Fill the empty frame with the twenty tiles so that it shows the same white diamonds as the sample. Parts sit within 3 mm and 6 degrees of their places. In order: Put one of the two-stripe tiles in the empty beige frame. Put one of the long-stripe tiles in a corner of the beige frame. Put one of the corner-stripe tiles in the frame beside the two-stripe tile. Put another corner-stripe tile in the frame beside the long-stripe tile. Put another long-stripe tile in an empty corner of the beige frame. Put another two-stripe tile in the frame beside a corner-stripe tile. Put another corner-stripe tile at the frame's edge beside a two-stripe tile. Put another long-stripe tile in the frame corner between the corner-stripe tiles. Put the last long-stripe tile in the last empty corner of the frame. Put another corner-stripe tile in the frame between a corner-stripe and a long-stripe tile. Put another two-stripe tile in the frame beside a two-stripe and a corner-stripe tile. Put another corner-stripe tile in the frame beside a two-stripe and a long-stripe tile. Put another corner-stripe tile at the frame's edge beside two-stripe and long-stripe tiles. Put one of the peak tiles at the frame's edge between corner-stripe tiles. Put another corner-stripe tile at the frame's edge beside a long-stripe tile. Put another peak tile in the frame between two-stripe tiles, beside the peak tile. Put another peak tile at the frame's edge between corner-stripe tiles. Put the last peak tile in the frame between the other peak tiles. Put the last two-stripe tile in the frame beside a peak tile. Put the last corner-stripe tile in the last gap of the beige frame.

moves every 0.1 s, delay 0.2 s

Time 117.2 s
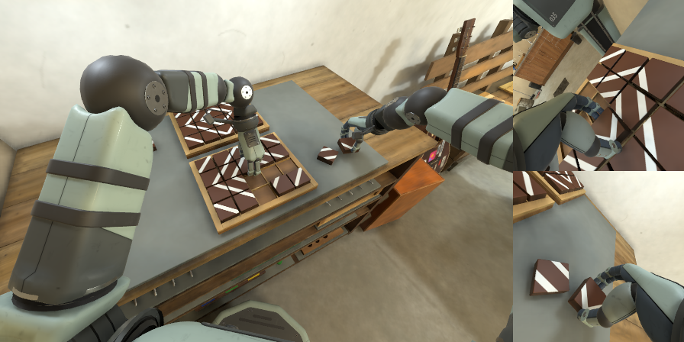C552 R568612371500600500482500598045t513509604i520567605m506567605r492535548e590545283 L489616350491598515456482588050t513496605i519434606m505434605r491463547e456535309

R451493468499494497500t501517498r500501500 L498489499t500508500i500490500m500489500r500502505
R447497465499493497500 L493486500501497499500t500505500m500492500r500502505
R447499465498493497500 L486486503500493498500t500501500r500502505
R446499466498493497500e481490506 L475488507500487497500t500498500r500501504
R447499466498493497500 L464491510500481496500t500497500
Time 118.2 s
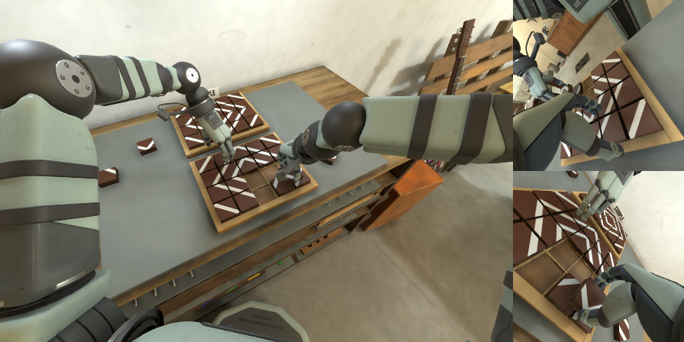C552 R516608338512599496461508592045t512509604i520567605m506567605r492536547e573528283 L465608357494599511420489559065t513499605i520422606m505422606r491466555e436531307

R477499483499497499500 L446499516499470497500
R485499489499498500500 L446499516499469497500
R492499494 L447498515498469497500
R498499497e498503503 L446498515498469497500
Re500504503 L447499515498470498500
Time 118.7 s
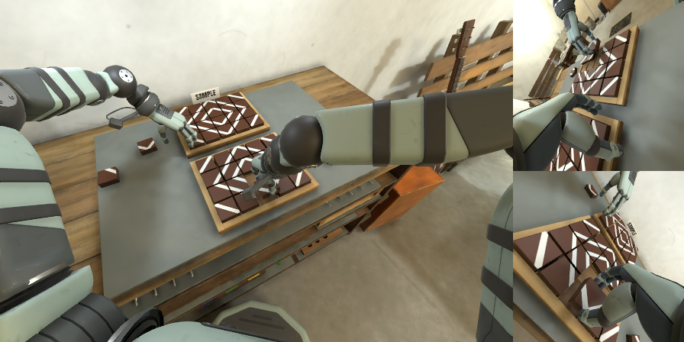C552 R502608329515599495455511589045t512509604i520567605m506567605r492536547e561525284 L436608366497600505400497505065t513499605i520422606m505422606r491466556e415534302

L452503514498472498500
L458507512498476499500
L469512508499482500500
L481515505500489500500
Rt502517498m499491498 L491513502500494500500
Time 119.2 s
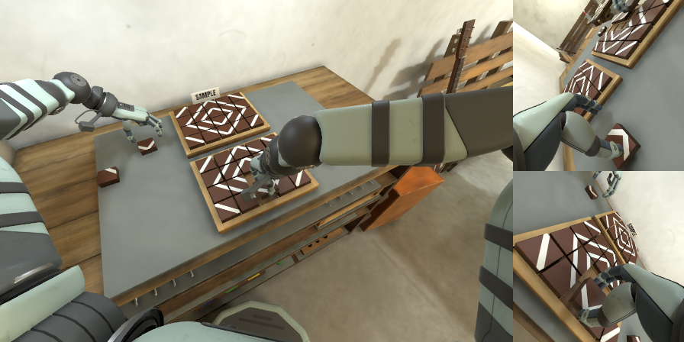C552 R502608328514599495455511589045t512509604i520567605m506567605r492536547e562525284 L408612375500600500412500453065t513499605i519422606m505422606r491466556e401543298

L497508500
hold
L501500498500500500500
hold
hold
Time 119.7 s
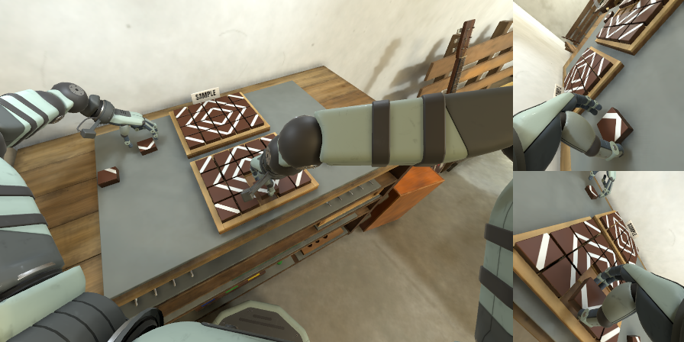C552 R502608328514599495455511589045t513509604i520567605m505567605r492536547e561525284 L405616375500600499415500448065t513499605i519422606m505422606r491466556e400546299

hold
L502499499
L503498498
R502500498 L503498498
hold
R501499499
hold
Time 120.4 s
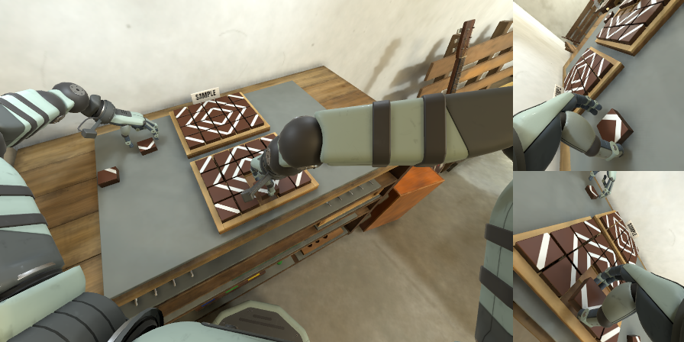C552 R502608328514599495455511589045t513509604i520567605m505567605r492536547e562525284 L406616375500600499414500448065t513499605i519422606m505422606r491466556e400545299

hold
hold
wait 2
R500505499500499498500 L501504499t499498500i500502500m500502500
R499510500499498497500 L500509499501501501500t499496500i500504500m500505500
R500511500t500517498m500492499 L500510499t500496500
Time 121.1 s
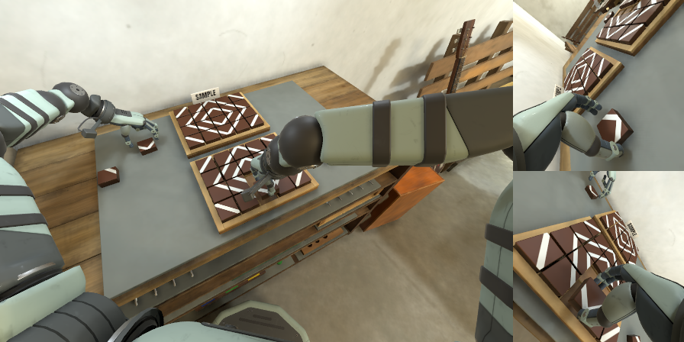C552 R502609329515599495455512588045t513509604i520567605m505567605r492536547e561526285 L406617376500600499414500448064t513499605i519423606m505422606r491466556e400546299

R501509499500500499500 L501508498t500496500i500504500m500505500
R502507499 L502504498t500496500i500504500m500505500
R501506499 L501500498t500496500i500504500m500505500
R498503499 Lt500496500i500504500m500505500
R497501500501500501500 Lt500496500i500504500m500505500
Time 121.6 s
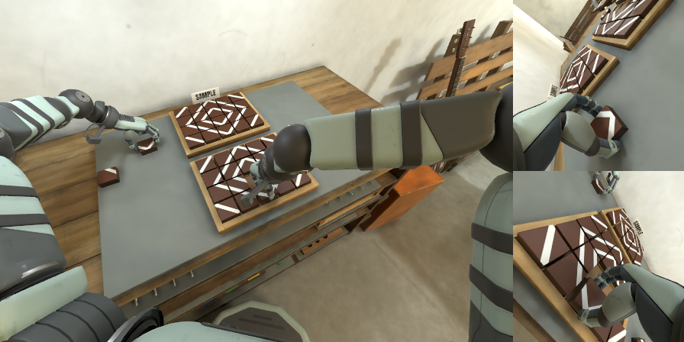C552 R502613329518598494454513588045t512509604i520567605m505567605r492536547e559527286 L406621375500600500414500449052t513494605i519429606m505429606r491466556e400548300

R499502499502500505500 Lt500501500i500504500m500501500
R502503498503500510500 Li500501500
R504503497503500511500 Lt500494500i500502500m500504499r500500499
R503503497503500509500 Lt501486499i500504499m500507498r500500498
Lt501482498i500507499m500508498r500500497
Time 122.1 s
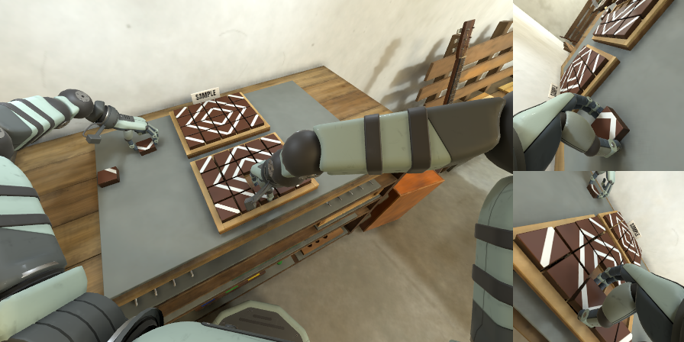C552 R501615329508600498454506588045t512509604i520567605m505567605r492536547e562529287 L406621376500600500414500449049t513493605i519432606m505432606r491466555e400548300

hold
R500500499 Lt500483498i500508499m500510498r500500498
Lr500500498
Rt501513499i500494500m500494499 Li499508499r500500498
R501499498500500501500t500504500i500498500m500498500 L501495498
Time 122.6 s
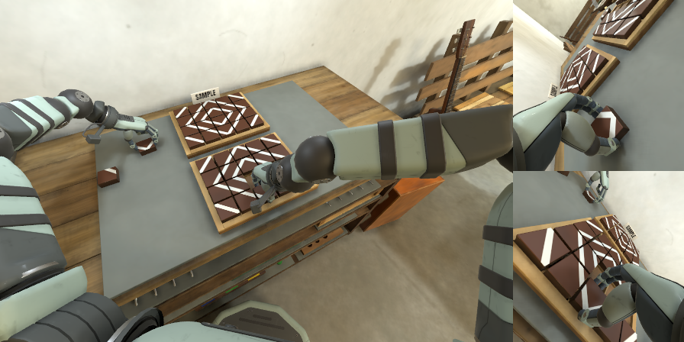C552 R501616329503600500453502588045t512509604i520567605m505567605r492536547e567531287 L406621375500600500414500449045t513491605i520433605m506433605r491466552e400548300

Rt500499500i500501500m500501500 L501489498t501483498r500500498
L504483497
R501499499i500501500m500501500 L508479496
R501498499t500499500i500501500m500501500 L520477491499501501500m499509498r500499498
R501496499t500497500i500503500m500503500 L533477487498501501500e509473491
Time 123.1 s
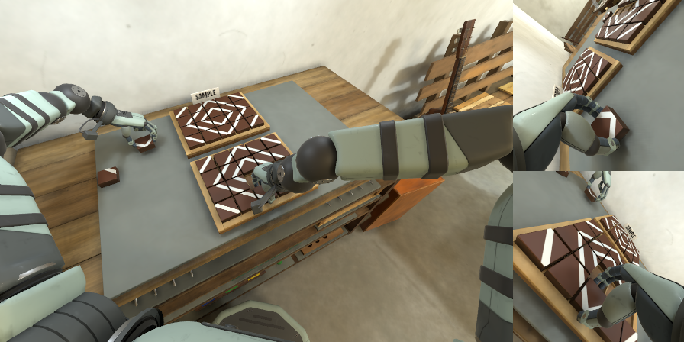C552 R502616329502600500453501588049t512507604i520568605m505568606r492536547e568532287 L407616375500600500414500449045t513491605i520433605m506433605r491466549e400545299

R501493499t500493500i500506500m500507500r500499502 L546484482497501502500
R502489499t501493500i500508500m500509500r500499504 L555492478496501502500
R506487502500498501500t501496500r500499504 L559497477496501502500t502483498r500499499
R511487507500497501500r500499505 L560499477497501502500
R521489514500494500500r500499504 L561499476497501502500
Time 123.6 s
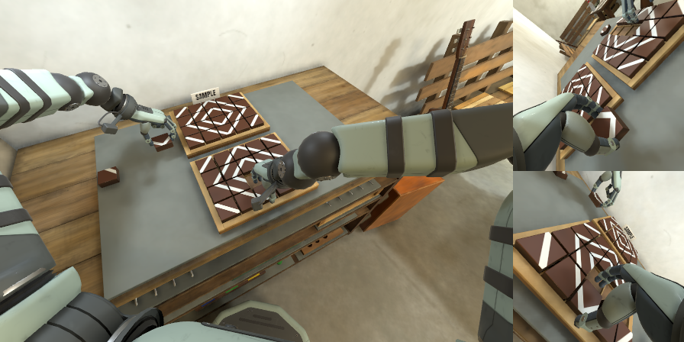C552 R502612329502600500453501588063t512501604i520576605m505576606r492535550e568530286 L429608367497600495413495450045t513491605i520433605m505433605r491465547e407530294

R530491520500492500500i500501500r500499503e530511494 L560499476496501502500
R540495526500490501500 L560499477496501502500
R545499531500488501500r500500501 L561499477496501502500
R548500533500486501500 L561499476496501502500
R548500533500486501500 L559499476497501501500
